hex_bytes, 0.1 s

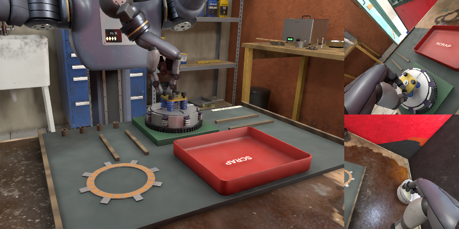R -342 -28 505, 0 100 0, 1 0 -100, 96, tips 15 -12 123, 21 106 124, 4 106 125, -13 107 122, -28 104 102. L -15 159 679, 1 100 0, -99 1 -15, 0, tips 14 -36 124, 16 -57 126, 7 -45 62, -10 -43 56, -22 -42 50. Camera 268, 1 31 95, 100 -2 0

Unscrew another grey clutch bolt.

8008008008008008000008008008008008008008008008008008008008008008008067FC7F67FE7FDAA2F6A8008148018037E97FD800800800800800800800800800
